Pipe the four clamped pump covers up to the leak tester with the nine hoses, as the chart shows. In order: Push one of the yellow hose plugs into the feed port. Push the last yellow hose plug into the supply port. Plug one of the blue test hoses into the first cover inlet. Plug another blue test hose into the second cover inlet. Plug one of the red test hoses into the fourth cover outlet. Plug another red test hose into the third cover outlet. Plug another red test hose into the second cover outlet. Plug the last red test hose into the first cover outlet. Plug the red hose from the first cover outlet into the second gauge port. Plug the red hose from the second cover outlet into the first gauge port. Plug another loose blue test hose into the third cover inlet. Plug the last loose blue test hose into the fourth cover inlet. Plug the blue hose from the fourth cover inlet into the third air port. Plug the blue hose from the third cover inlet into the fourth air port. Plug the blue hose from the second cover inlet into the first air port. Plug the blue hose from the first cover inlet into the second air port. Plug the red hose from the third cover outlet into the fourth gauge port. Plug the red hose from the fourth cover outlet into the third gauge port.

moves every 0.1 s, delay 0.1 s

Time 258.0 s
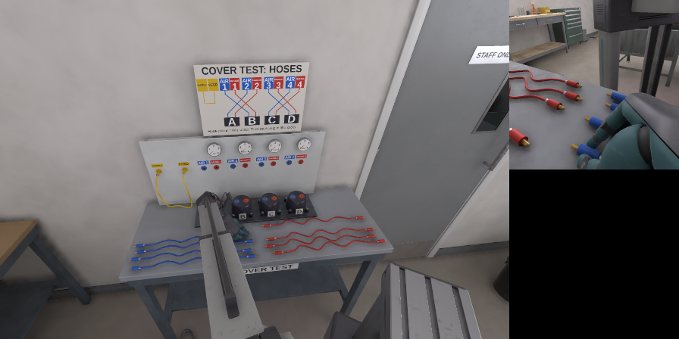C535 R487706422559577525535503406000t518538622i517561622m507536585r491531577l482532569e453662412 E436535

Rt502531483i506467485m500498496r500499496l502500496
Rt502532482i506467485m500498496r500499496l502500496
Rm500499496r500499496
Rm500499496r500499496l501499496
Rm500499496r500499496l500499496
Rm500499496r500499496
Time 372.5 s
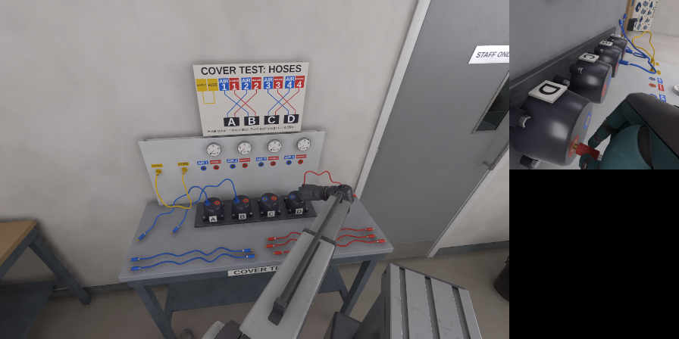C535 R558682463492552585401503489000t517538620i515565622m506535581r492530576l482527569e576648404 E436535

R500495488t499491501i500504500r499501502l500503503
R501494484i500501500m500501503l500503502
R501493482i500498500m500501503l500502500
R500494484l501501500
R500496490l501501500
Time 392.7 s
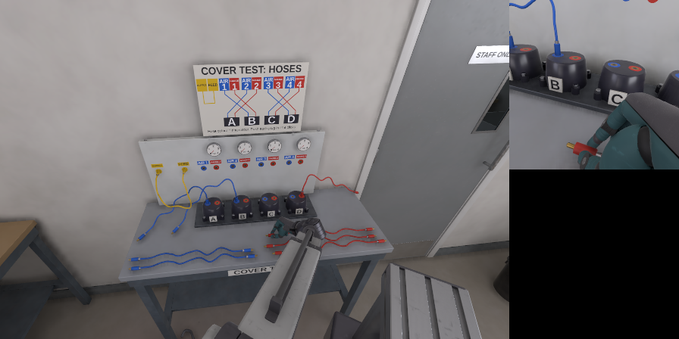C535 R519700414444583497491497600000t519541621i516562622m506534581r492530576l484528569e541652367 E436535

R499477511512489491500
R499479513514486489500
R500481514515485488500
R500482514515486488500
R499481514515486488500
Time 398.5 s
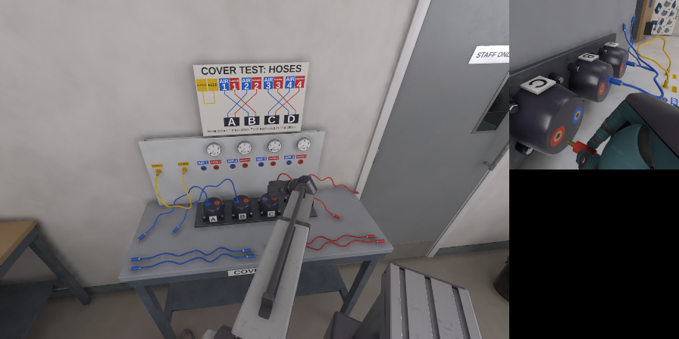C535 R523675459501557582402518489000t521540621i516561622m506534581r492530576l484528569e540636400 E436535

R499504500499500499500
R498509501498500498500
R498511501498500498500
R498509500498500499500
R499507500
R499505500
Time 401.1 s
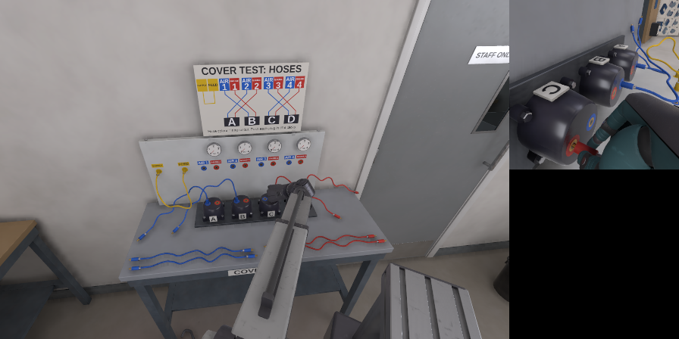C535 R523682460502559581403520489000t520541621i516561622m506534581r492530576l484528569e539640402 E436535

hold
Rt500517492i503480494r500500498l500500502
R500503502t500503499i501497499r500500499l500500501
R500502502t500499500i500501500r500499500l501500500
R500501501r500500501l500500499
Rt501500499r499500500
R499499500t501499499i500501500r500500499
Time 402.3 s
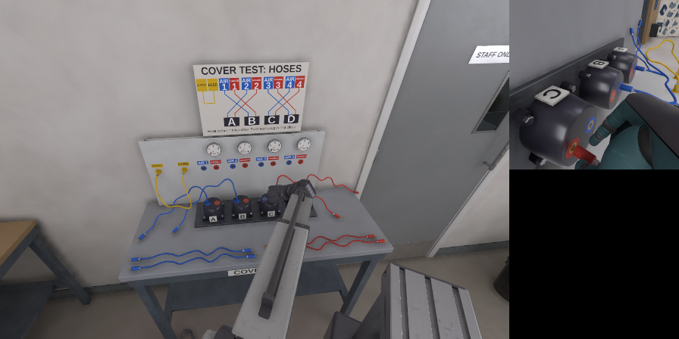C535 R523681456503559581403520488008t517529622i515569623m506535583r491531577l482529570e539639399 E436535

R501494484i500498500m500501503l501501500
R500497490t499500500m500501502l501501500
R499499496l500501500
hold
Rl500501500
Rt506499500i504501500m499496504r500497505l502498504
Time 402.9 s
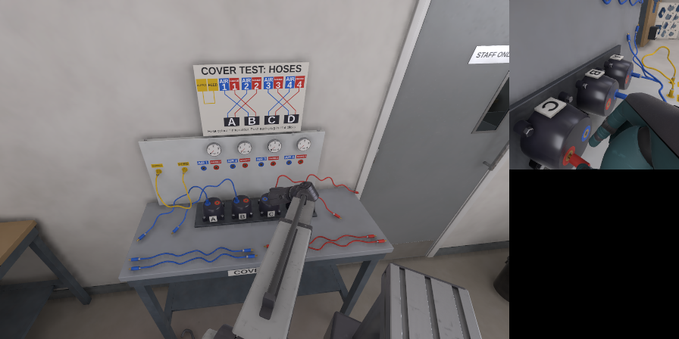C535 R524679451503559581403520488009t515528622i515567623m506536586r492531578l482531569e540637393 E436535

Ri506502500m499501508r499502510l502499505
Ri505500500m499512515r498510516l499505511
Ri503500500m499513516r498511516l496508513
Rm499515514r498513515l496509513
Rm499517512r498515513l497510511
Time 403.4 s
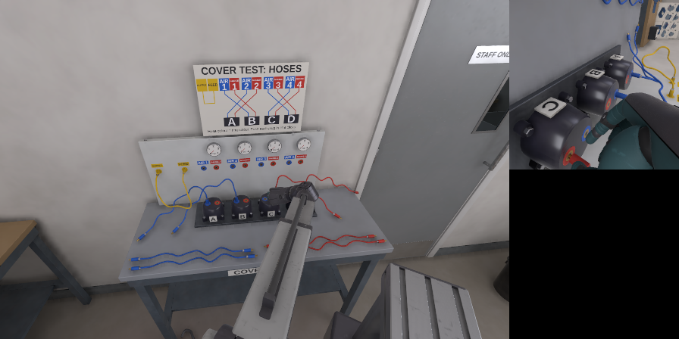C535 R524679451503559580403520488015t521527622i521568623m505545603r490539596l480535582e540637393 E436535

Rm499518511r499517512l499508509
Rm500514509r499517510l499507507
Rm500509507r500513507l500505505
Rm500507505r500510506l499504505
Rm500507505r500507505l500504504
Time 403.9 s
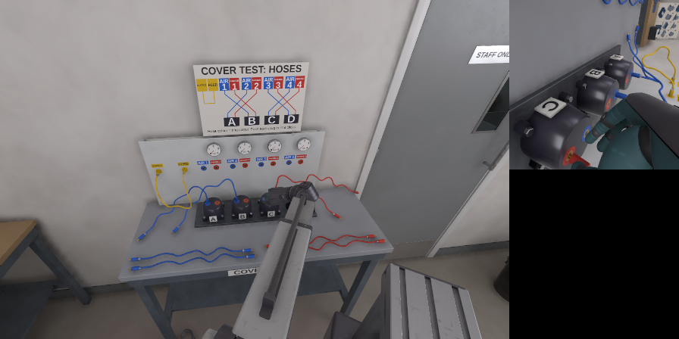C535 R524679451503559580403520488024t521527622i521568623m504565617r488561611l478546594e540637393 E436535

Rm500507504r500506504l499504504
Rm500505503r499506504l500504504
R499499501499500500500r499506503l499504504
R499497504496500502500r499505503l500504503
R499496508491499504500l499505503
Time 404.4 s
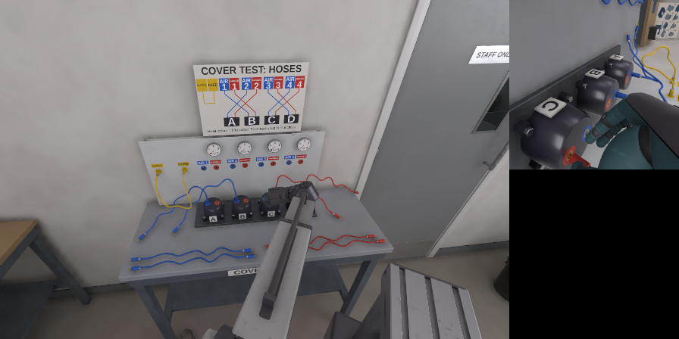C535 R524679451503560580403520488029t521527622i521568623m504574623r488571618l478552600e540637393 E436535

R499495511488499504500l499505503
R499494513487499504500l499505503
R498493513486500504500l499505502
R498494512486500503500l499505502
R498495511487500502500l499505502
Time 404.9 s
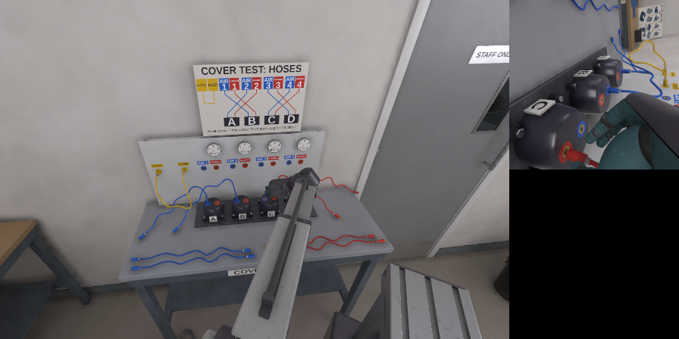C535 R524677456497575566402510484029t521527622i521568623m504574623r487574620l476559605e543632406 E436535

R498497510488500502500l499505502
R498498509490500501500l499505501
R498499507491500501500l499506501
R498499506492500501500l499507501
R498500506492500501500
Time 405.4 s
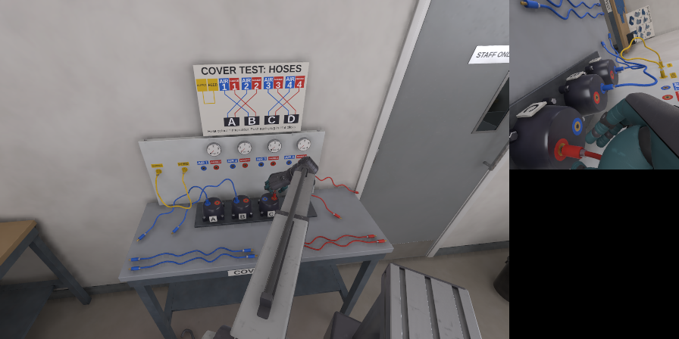C535 R523676460494588548402503483029t521527622i521568623m504574623r487574620l474568607e545628420 E436535

R498500506492500500500l498506500
R497500506493501500500
R498499503495500500500
R499499501498500500500
Rl500501500
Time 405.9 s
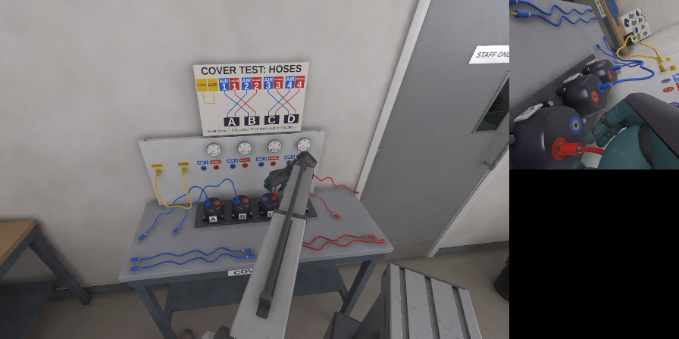C535 R523676463494593537402500483029t521527622i521568623m504574623r487574620l472575608e545627428 E436535

hold
Rt500506500i500491499
Rt501518498i500486497
Ri500485497
Ri499489497
hold
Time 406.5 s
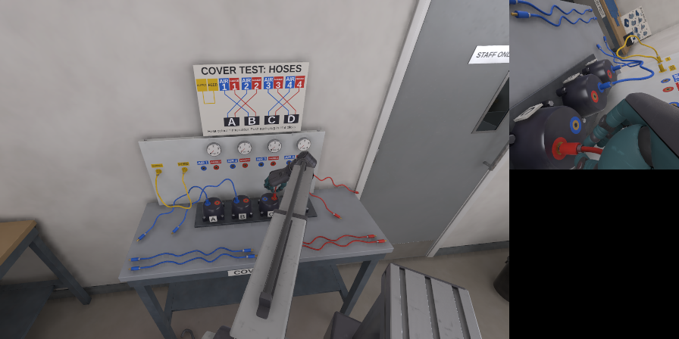C535 R523676463494593537401500483012t522539621i521557621m504574623r487574620l472576607e545627428 E436535

hold
R498500500
hold
hold
hold
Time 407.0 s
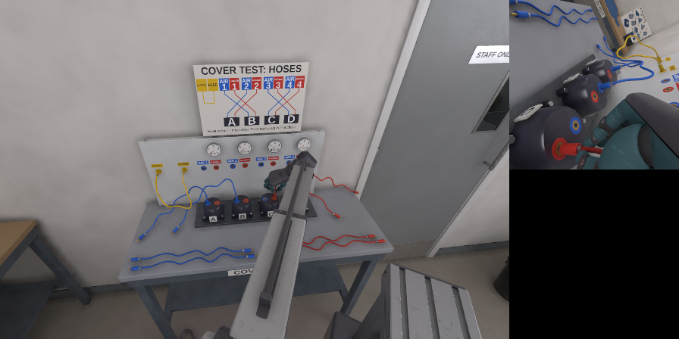C535 R523676463494593537401500483011t521540621i521557622m504574623r487574620l472576607e545627428 E436535

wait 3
R498501500
hold
Ri500493498
hold
hold
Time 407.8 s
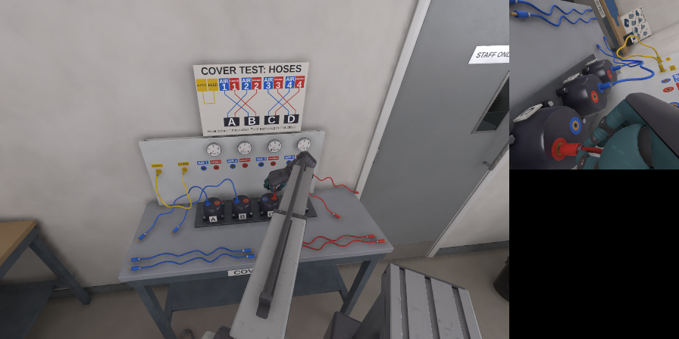C535 R523677463494593537401500483011t521540622i521557622m504574623r487574620l472576607e545628428 E436535

R499503499
R499506499
R499508499
R498509499
R498510500t501510497i500490496
R498512501t502516495i500487495
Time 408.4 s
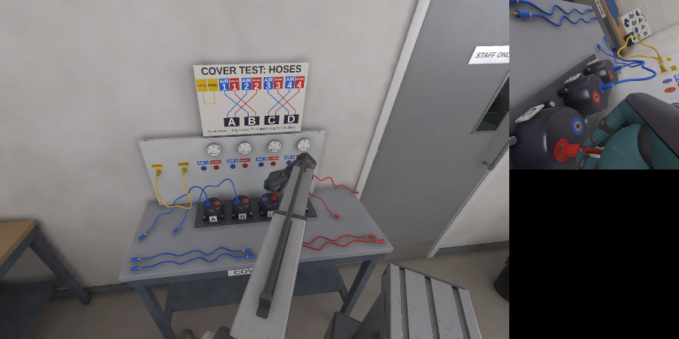C535 R523678463493592538401500483011t521539622i521555621m504574623r487574620l472576607e545629428 E436535

R499513501t503521492i499485493
R499513501t504526489i498482492
R499514502t505531484i498480490
Rt507533481
Rt503506497i500495498
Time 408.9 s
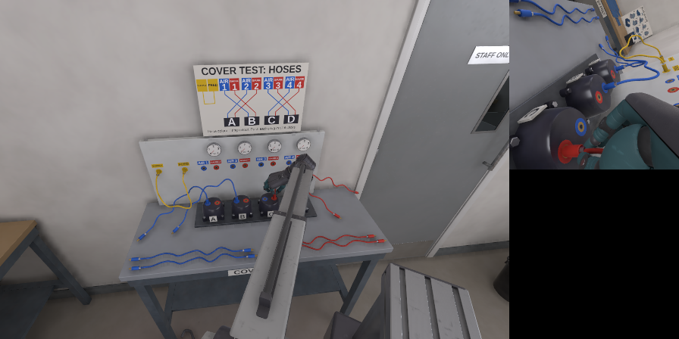C535 R522679463494592538402500483009t520540622i521553620m504574623r487574620l472576607e544630429 E436535

R500511501t505510495i500492497
Rt507513493i500489496
Rt508519491i499487495
Rt509523488i499486494
Rt510525487i498484493
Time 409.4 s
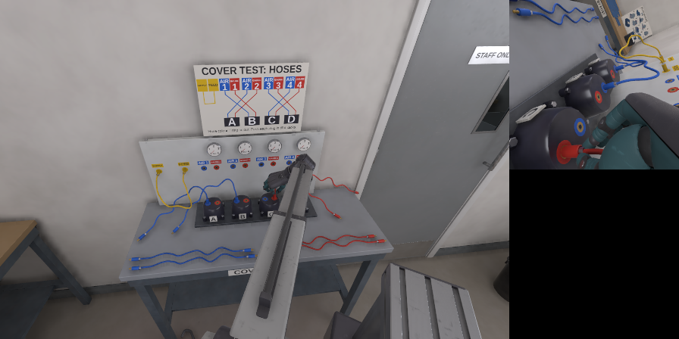C535 R522679463493592538401500483009t520539621i521552620m504574623r487574620l472576607e544630429 E436535

hold
Rt506525487i496496498
Ri497495498
Rt509524487i497497498
Rt512523487i498493496
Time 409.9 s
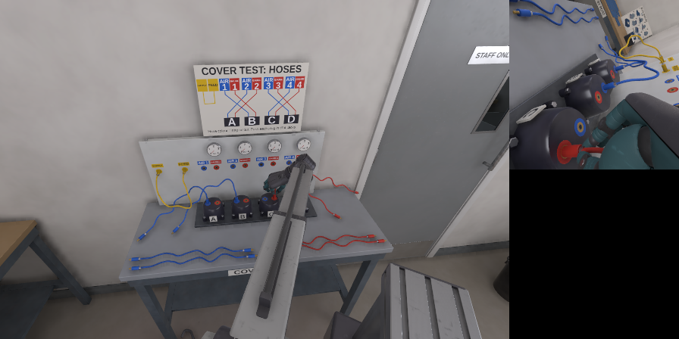C535 R522679463493592538402500483008t520541621i521553620m504574623r487574620l472576607e545630429 E436535

Rt514522488i499490496
Rt516521487i500486494
Rt506494501i500508502
Rt507474501i500510501
Rt512475499
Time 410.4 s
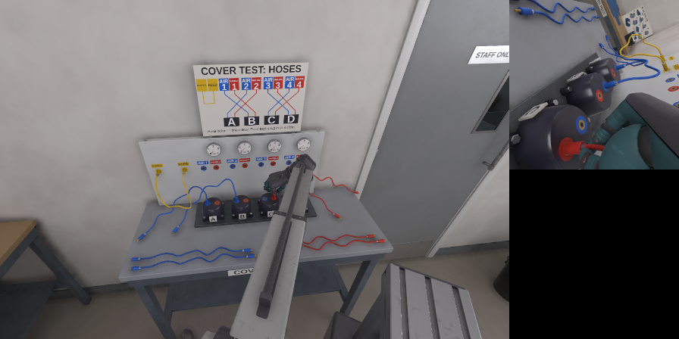C535 R523680463494592538401500483006t520543619i517555620m504574623r487574620l472576607e545630429 E436535

Rt515481497i502510500
Rt500491500i502510500
Rt492501503i502505501
Rt489506504i502499502
Rt493508502i501495501
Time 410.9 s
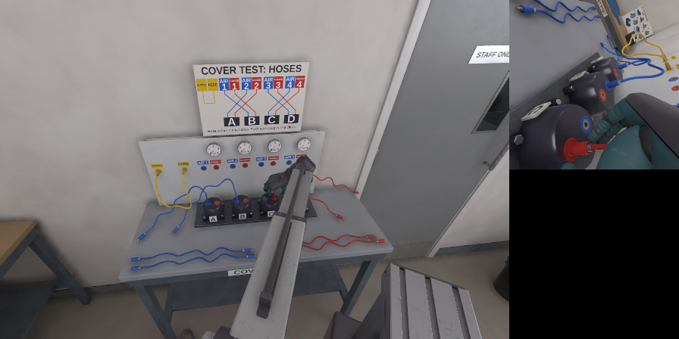C535 R522682462493593537401500483039t529518620i519571621m504574623r487574620l472576607e545632428 E436535

Ri501498501
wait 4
Ri500499500
hold
hold
hold
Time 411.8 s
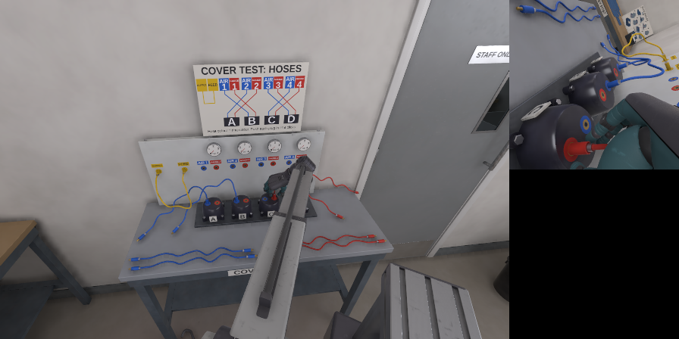C535 R523682462493593537401500483030t522526622i521567623m504574623r487574620l472576607e545632428 E436535

hold
hold
hold
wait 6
R500493493501500500500
R501486484503500500500
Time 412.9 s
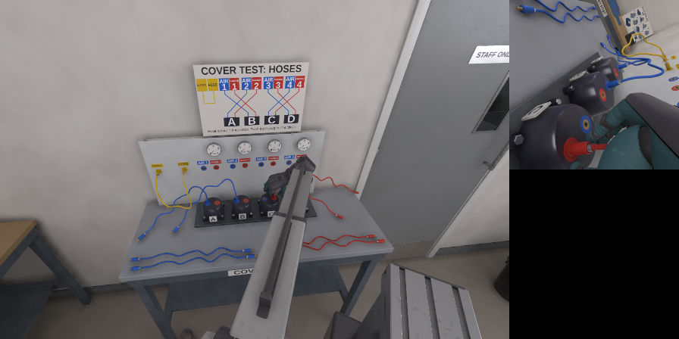C535 R523682462493593537401500483030t522526622i521567623m504574623r487574620l472576607e545632428 E436535

R503481474508500502500
R504481467513500503500
R505482465515500503500
R504485469514500502500
R502491481508500501500
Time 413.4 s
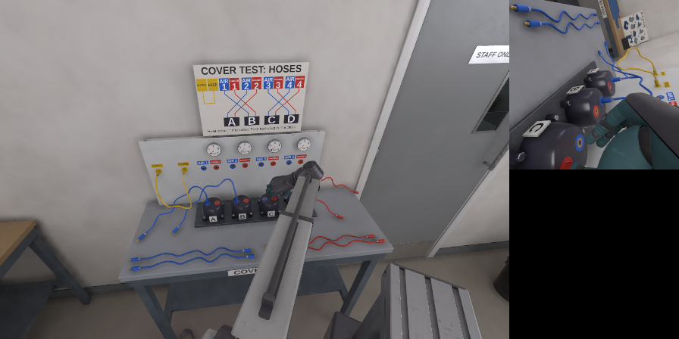C535 R525673450491585552401500483030t522526622i521567623m504574623r487574620l472576607e547628408 E436535

hold
hold
hold
hold
R500497497498505501500t493501500i496501500m500478488r501478490l503487499
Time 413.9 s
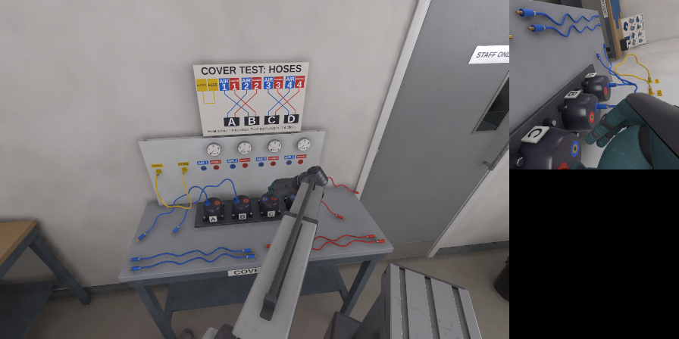C535 R525671445490581558401500483030t522526622i521567623m504574623r487574620l472576607e547627401 E436535

R500494493495510503500t494504499i495497499m502462464r504457458l508464486
R499491490491516505500t497520493i498481495l510459463
R497491489488520507500t498501500i498499500m502483475l508471464
R491494491486522509500t500511496i501489497l504490475
R485499494484523511500t498491503i498511502
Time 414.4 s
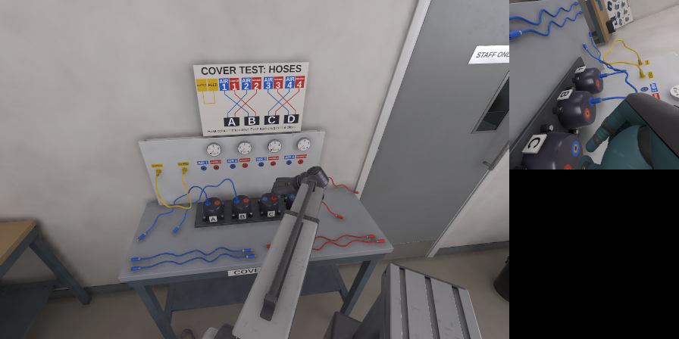C535 R526668442495586551400494501000t517536619i517558621m506538591r491532582l481537587e546624395 E436535

R480503495484523512500i499507501
R478504496484523513500
R478504496484523513500t500496501
R480505496484522514500
R479505496484522514500
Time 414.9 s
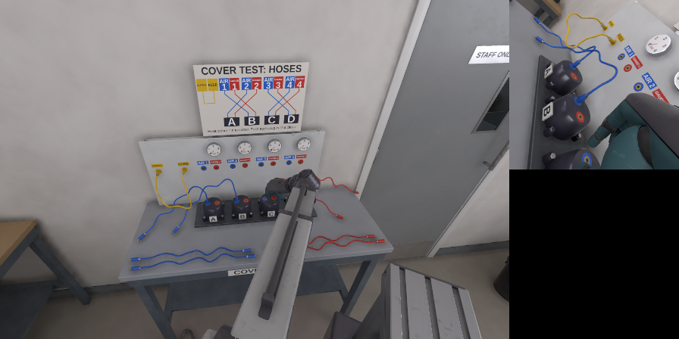C535 R516670438491597524415479549007t515529622i515566623m506537587r491531578l481532571e538625392 E436535

R479505496484522514500
R480505496484523514500
R481506496484523515500
R480506496485523515500
R480506495485522515500
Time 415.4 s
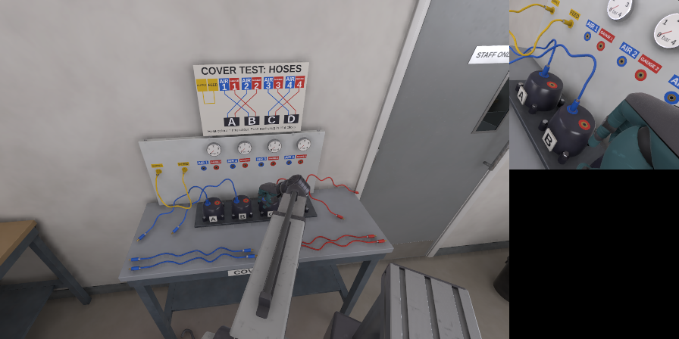C535 R507672435473596505445480581008t515529622i515567623m506537587r491531578l481532571e530629389 E436535

R482506495486520515500
R484505496488518513500
R487504497490514510500
R490502498493510507500
R495501499497505504500
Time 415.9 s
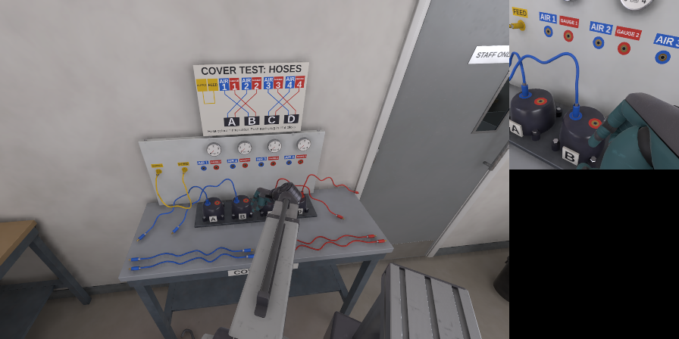C535 R496675433448585495484495599008t515529622i515567623m506537587r491531578l481532571e524633384 E436535

R498500499499502501500
R499500500
hold
hold
B493504500
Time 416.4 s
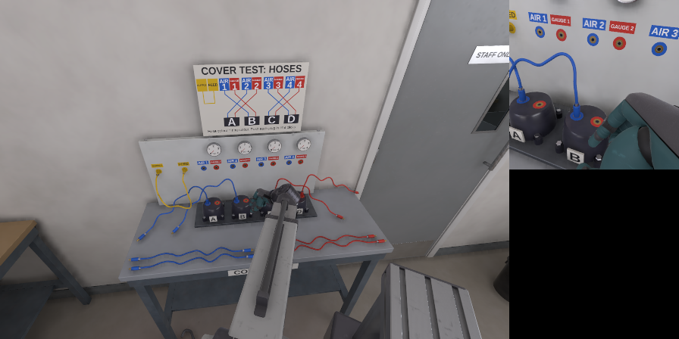C535 R495676433445583495489498599008t515529622i515567623m506537587r491531578l481532571e523634384 E436535

B481511500
B467518500
B457523499
B452526499
B452526499
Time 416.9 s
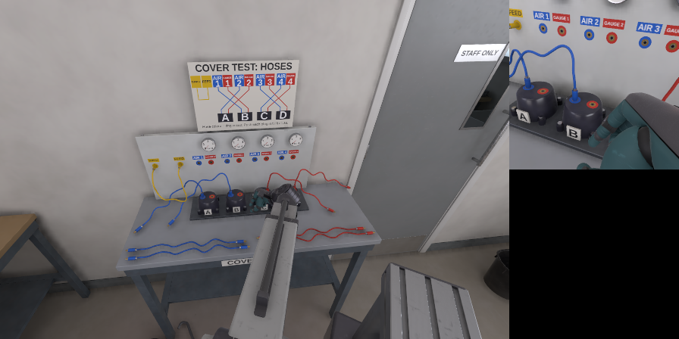C535 R498679427445583496489498599008t515529622i515567623m506537587r491531578l481532571e523637380 E436535

B457524500
B466519500
B478512500
hold
hold
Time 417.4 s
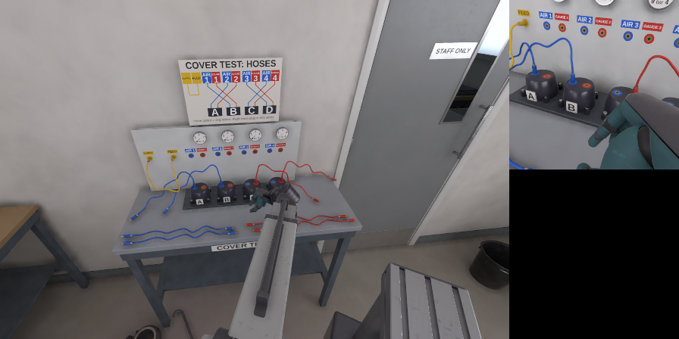C536 R497679427445583495487498599008t515529622i515567623m506537587r491531578l481532571e524638379 E436535

hold
hold
hold
hold
hold
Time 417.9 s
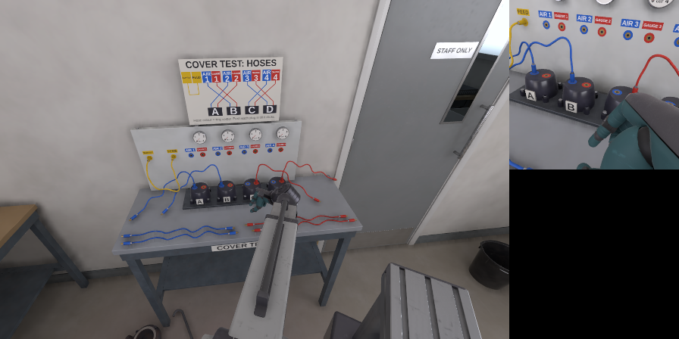C536 R497680426445583495487498599008t515529622i515567623m506537587r491531578l481532571e525638378 E436535

R503510501
R509521501
R513531501
R515536502500499500500
R514532502
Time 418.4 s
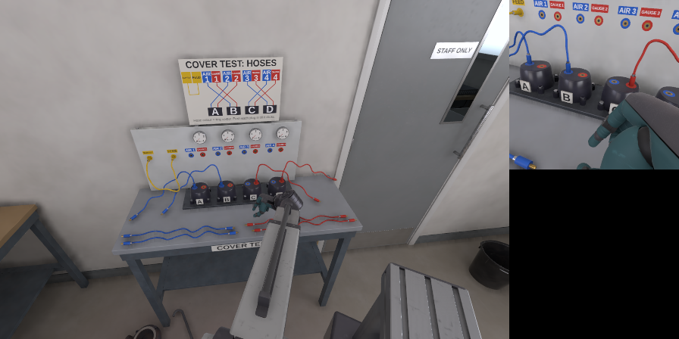C536 R500687427445583495487498599008t515529622i515567623m506537587r491531578l481532571e528644378 E436535

R510523501
R505512500
hold
hold
hold
hold
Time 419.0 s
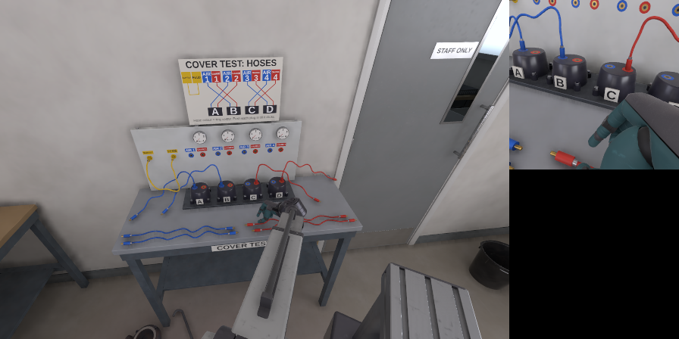C536 R505698427444583494486498599008t515529622i515567623m506537587r491531578l481532571e533653380 E436535

R493506501500501500500
R487513501500502499500
R484517502500502499500
R483518502501502499500
R486517501
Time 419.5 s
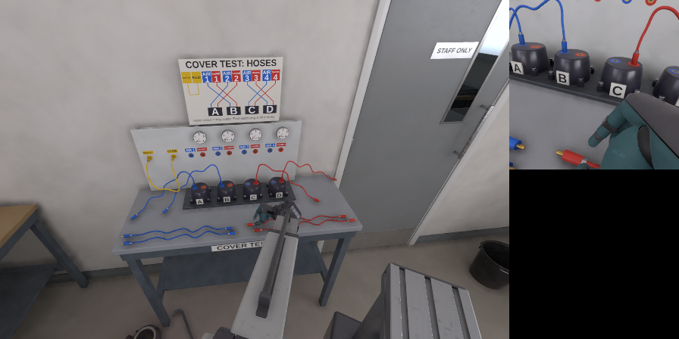C536 R501703428445583495488498599008t515529622i515567623m506537587r491531578l481532571e529657380 E436535

R490515500500501499500
R494512500
R495509500
R497506499
hold
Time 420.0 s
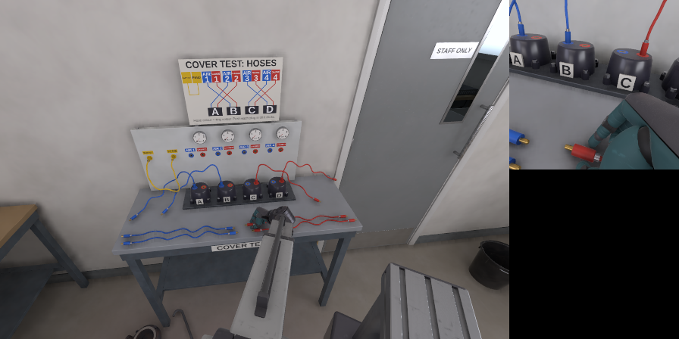C536 R497710428446584496490498599007t517530621i515567623m506537587r491531578l481532571e525662380 E436535

Rt497498501
Rt496497501
Rt496498501
R498502500500500501500t497501501i500497500
R498501500t497502501
R498501501
R498501501501500501500t497503501i500497500
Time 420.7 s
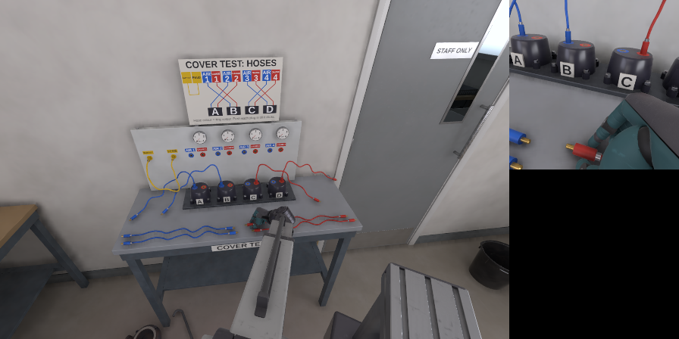C536 R497710428445583496490498599003t517532622i516564623m506537587r491531578l481532571e525662380 E436535

R499502500t498503500i501495499
R499503500t498504500
Rt497504500i500496499
Rt497499500i499505501
Rt498511495i501493498m500499498r500500498l501500498
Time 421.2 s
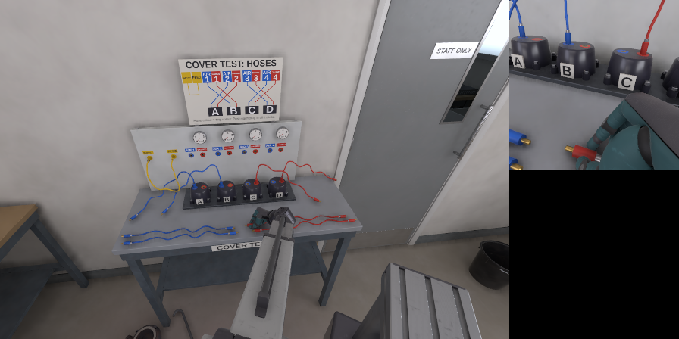C536 R497710428444583496490497599000t518535622i516560622m506537587r491531578l481532571e525663380 E436535

Rt500522489i504479493m500498496r500499496l502499496
Rt502530483i506469487m500498496
R499502500t501527485m500498496r500499496l502499496
Rm500498496r500499496l502499496
Rt501526486m500498496r500499496
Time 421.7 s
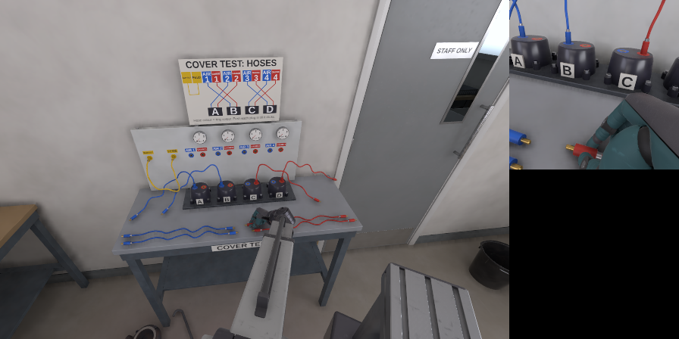C536 R496710428444583497490497599000t518539620i516560622m506534582r492530574l482531566e525663380 E436535

Rm500499496r500499496l502498501
hold
hold
Rl502500504
hold
Rl502500504
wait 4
R500496500
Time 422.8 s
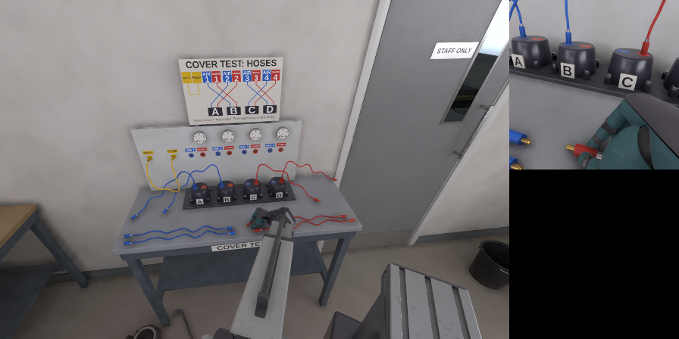C536 R496710428444583497490497599000t518539620i516560622m506533578r492529572l483528567e525663380 E436535

R500491500
R499486500
R499485500
R499489500
hold
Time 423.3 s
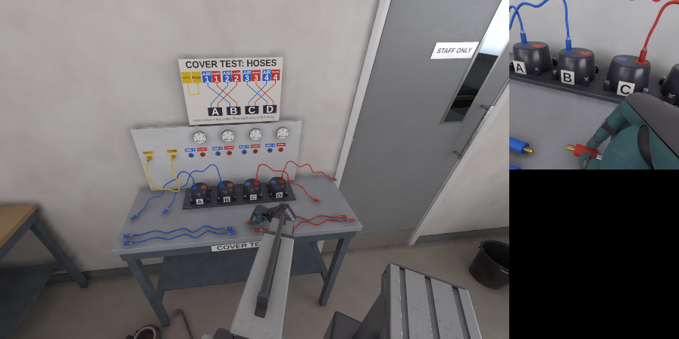C536 R496705428444583497490497599000t518539620i516560622m506533578r492529572l483528568e525659379 E436535

hold
hold
R499490501501499499500
R499478502503497497500
R498470504508494494500
R497467507512491491500
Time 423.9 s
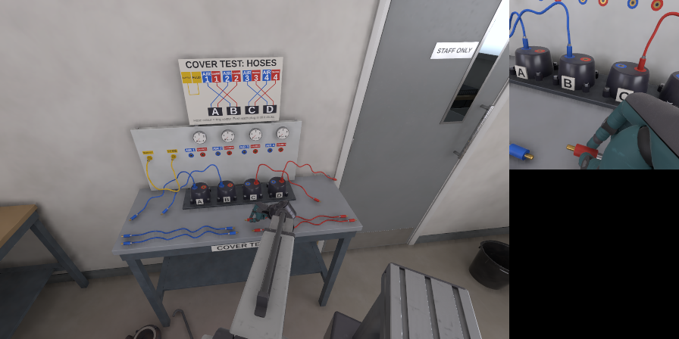C536 R497700428446584497488495599000t518539620i516560622m506533578r492529572l483528568e525655379 E436535

R496468509514488489500
R493471510515487489500
R485477510515486489500
R478482510515485489500
R473487510514484489500
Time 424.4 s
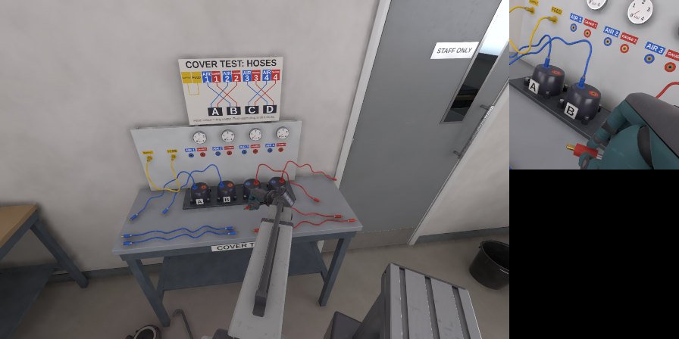C536 R494685433461592509465476590000t518539620i516560622m506533578r492529572l483528568e521643381 E436535

R470488510513483489500
R469489510513483490500
R469490509514484490500
R468490509515484490500
R469489509514484490500
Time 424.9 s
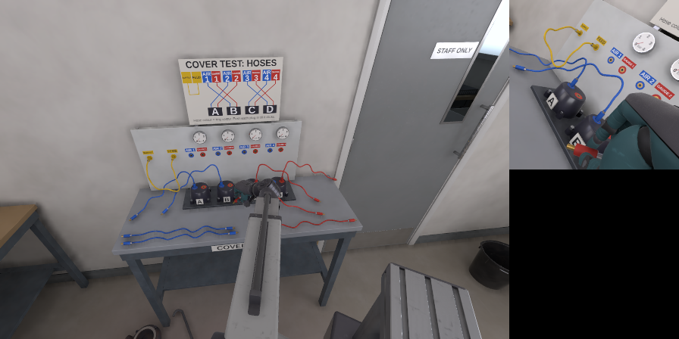C536 R480679439475594524435466567000t518539620i516560622m506533578r492529572l483528568e510638386 E436535

R469489510514484490500
R470490511515485490500
R475491515516486490500
R483492520516486489500
R493494528517487489500
